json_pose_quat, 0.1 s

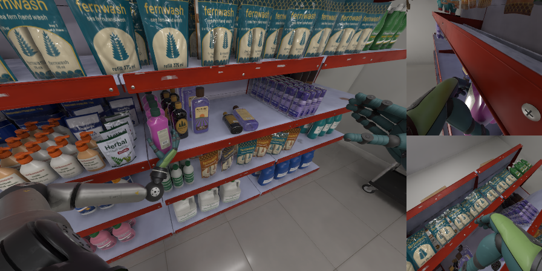R 497 -123 322, 13 99 8, 92 -15 35, 96, tips 15 -12 123, 21 106 124, 4 106 125, -13 107 122, -28 104 102. L 463 426 92, 39 68 62, -87 50 -1, 91, tips 15 6 125, 21 -100 125, 4 -100 125, -12 -100 122, -27 -96 106. Camera 127 41 465, 70 37 -61, 47 -88 0
{"right": {"position": [0.497, -0.123, 0.322], "rotation": [0.376, -0.421, -0.532, -0.631], "gripper": 0.096, "thumb": [0.015, -0.012, 0.123], "index": [0.021, 0.106, 0.124], "middle": [0.004, 0.106, 0.125], "ring": [-0.013, 0.107, 0.122], "little": [-0.028, 0.104, 0.102]}, "left": {"position": [0.463, 0.426, 0.092], "rotation": [0.780, -0.221, 0.378, 0.448], "gripper": 0.091, "thumb": [0.015, 0.006, 0.125], "index": [0.021, -0.100, 0.125], "middle": [0.004, -0.100, 0.125], "ring": [-0.012, -0.100, 0.122], "little": [-0.027, -0.096, 0.106]}}

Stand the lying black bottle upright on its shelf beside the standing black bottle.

{"left": {"position": [0.455, 0.413, 0.094], "thumb": [0.015, 0.007, 0.125], "index": [0.021, -0.099, 0.125], "ring": [-0.012, -0.101, 0.122], "little": [-0.028, -0.100, 0.104]}}
